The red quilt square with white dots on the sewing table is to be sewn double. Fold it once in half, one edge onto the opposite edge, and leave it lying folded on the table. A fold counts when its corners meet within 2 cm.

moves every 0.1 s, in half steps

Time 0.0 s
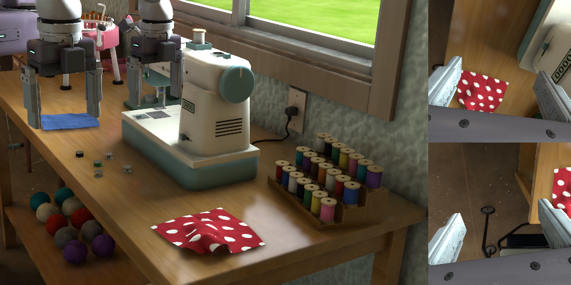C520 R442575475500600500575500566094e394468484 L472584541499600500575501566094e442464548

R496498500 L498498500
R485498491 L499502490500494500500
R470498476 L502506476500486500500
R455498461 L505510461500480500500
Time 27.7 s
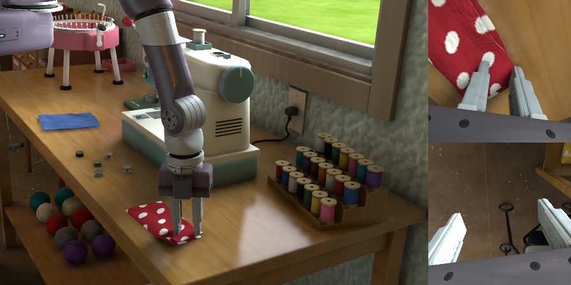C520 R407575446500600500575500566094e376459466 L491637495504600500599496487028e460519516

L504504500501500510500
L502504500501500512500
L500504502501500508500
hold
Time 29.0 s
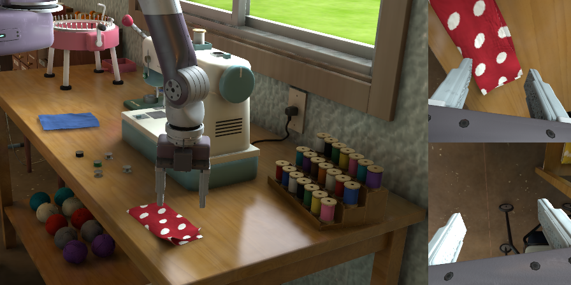C520 R407575446500600500575500566094e376459466 L487623500497600506600502505072e460505518

L464468529512466501514
L466470527512470501500
L470474524510472501508
L475478518508478499500
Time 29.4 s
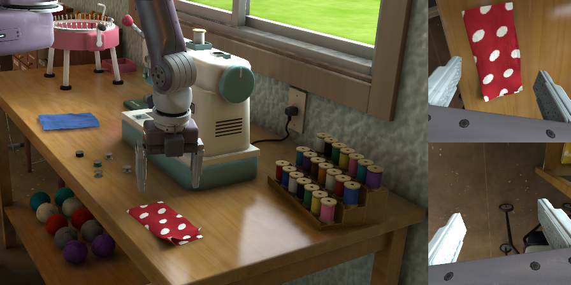C520 R407575446500600500575500566094e376459466 L480617505495599513596501528094e456498518

L481484514508484499500
L489490509
hold
L498498502500498500500
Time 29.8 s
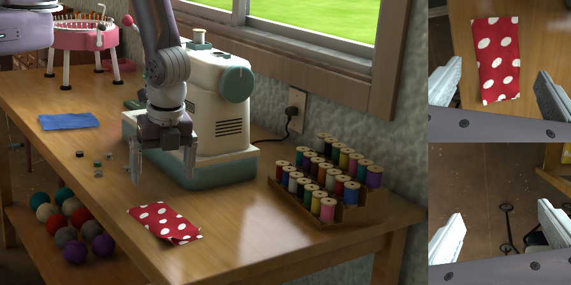C520 R407575446500600500575500566094e376459466 L478615507494598516594500535094e455496518

hold
L498498500
L496496498
L490490495498492500500
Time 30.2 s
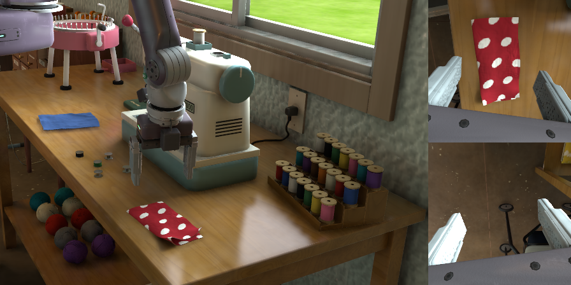C520 R407575446500600500575500566094e376459466 L478614507494598516593500536094e455496518

L481484489498480500500
L471478486498472498500
L467474483496468496500
L464472481496466498500
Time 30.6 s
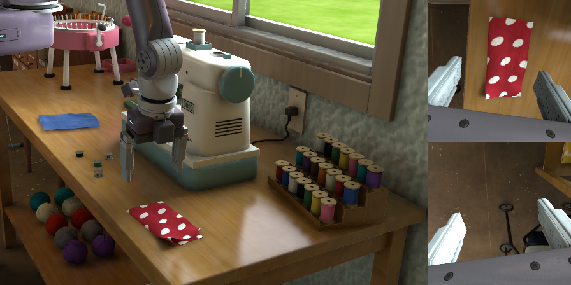C520 R407575446500600500575500566094e376459466 L472610504493599513585499553094e452491518

L464472481496464498500
L467474483496466498500
L471476484496470498500
L477480488496478500500
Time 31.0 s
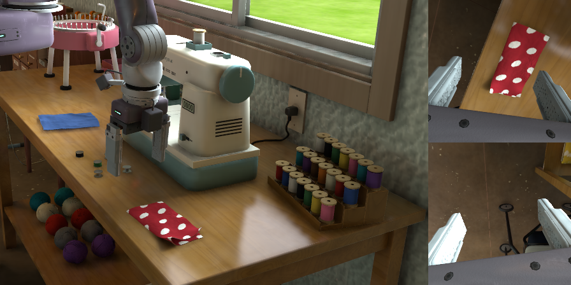C520 R407575446500600500575500566094e376459466 L466605500492599508569499573094e447485517

L481486491498484500500
L490492497
L496496498500498500500
hold
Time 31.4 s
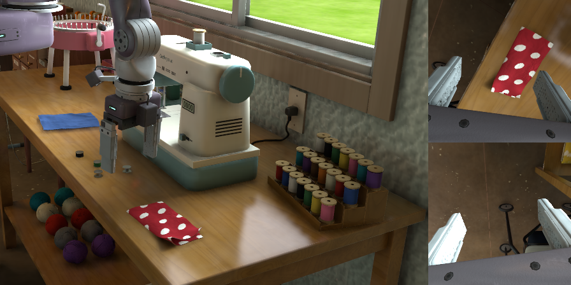C520 R407575446500600500575500566094e376459466 L463603499492599507563500578094e445484517

hold
L508506501498508500494
L520514500498518498486
L530520498498526498500
L534524497496530498490
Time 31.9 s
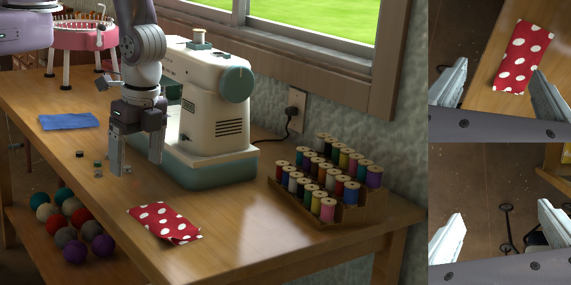C520 R407575446500600500575500566094e376459466 L467606498493600507572500570080e448487517

L538528497496534498500
L538528499496536498491
L540528499496536496500
L540528497498534496490
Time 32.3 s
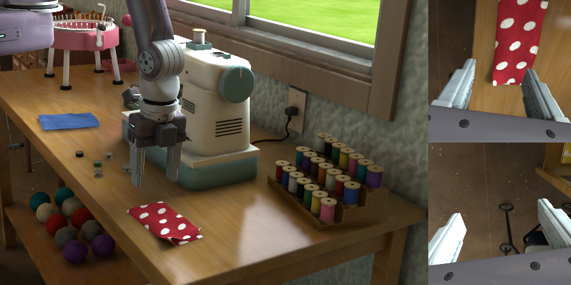C520 R407575446500600500575500566094e376459466 L476613498495600505588502548061e453494517

Re504502500 L538528497498534496500e516540503
L538528497496536496490
L538528497496536496500
L540528497496534498491
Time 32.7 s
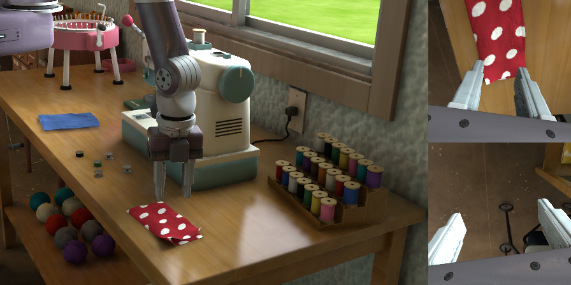C520 R407575446500600500575500566094e376459466 L485619497498600503597501523041e457503517

L538528497496534498500
L536526497496534496494
L532522498498530496500
L528518498498526496496
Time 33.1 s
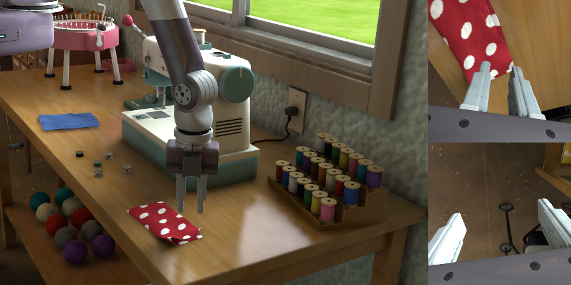C520 R407575446500600500575500566094e376459466 L493626496499600501600501498026e461511518

L520514498498520498500
L514510499498514498500
L506506500
hold
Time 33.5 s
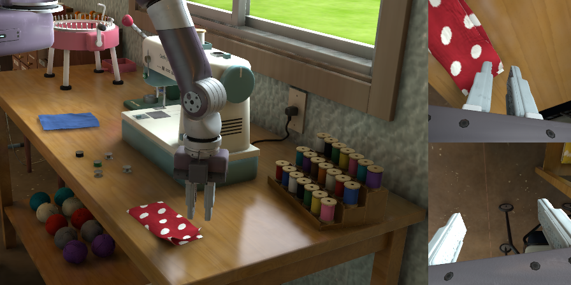C520 R407575446500600500575500566094e376459466 L497629496500600500599500487022e463514519

hold
L500508500500500498500
L502522500500500496500
L500526500500500494500
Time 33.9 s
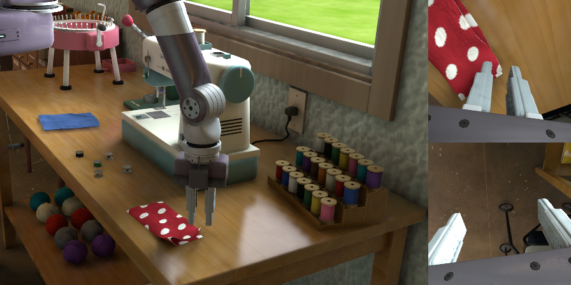C520 R407575446500600500575500566094e376459466 L497632495502600500599498487022e463517518

L500524500500500494500
L500520500500500494500
L498514500500500496491
L496506500
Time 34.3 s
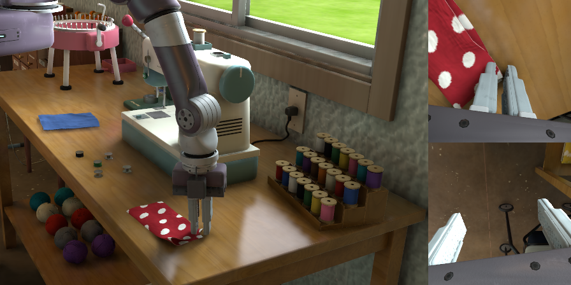C520 R407575446500600500575500566094e376459466 L498636495505600500599495487013e462521518

L490500503500500500487
L486498503
L486498503500500502500
L490496501500500506500
